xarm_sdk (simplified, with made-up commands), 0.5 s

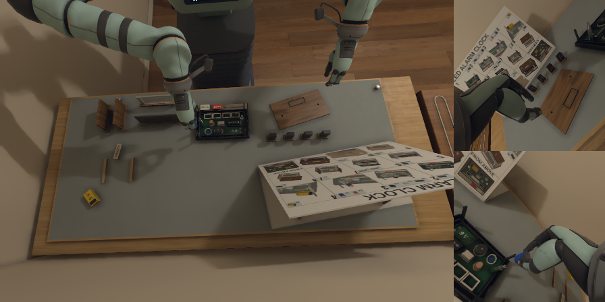R 571 -66 121, 0 -1 -100, 100 0 0, 6, tips 14 25 104, 14 50 105, 6 37 53. L 465 325 135, 0 -1 -100, -100 9 0, 9, tips 13 -24 104, 13 -54 105, 5 -36 62. Base. Camera 813 46 682, -27 -3 -96, 5 100 -5
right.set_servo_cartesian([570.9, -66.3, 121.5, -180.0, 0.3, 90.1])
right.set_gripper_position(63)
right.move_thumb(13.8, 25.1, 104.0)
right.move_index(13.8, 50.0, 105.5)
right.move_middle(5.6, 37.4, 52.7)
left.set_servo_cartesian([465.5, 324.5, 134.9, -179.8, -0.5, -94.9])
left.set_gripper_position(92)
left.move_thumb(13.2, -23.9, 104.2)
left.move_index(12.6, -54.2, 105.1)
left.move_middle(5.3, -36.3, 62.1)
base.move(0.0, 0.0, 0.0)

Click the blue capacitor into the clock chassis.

right.set_servo_cartesian([566.1, -30.2, 80.4, -180.2, -0.1, 89.0])
right.set_gripper_position(0)
right.move_thumb(15.0, 35.1, 101.0)
right.move_index(15.1, 40.1, 102.1)
right.move_middle(5.6, 37.4, 52.6)
left.set_servo_cartesian([465.7, 324.4, 135.1, -179.8, -0.4, -94.9])
left.set_gripper_position(94)
left.move_thumb(13.0, -24.3, 104.2)
left.move_index(12.5, -53.9, 105.1)
left.move_middle(5.2, -36.4, 62.3)
base.move(0.1, 0.0, 0.0)
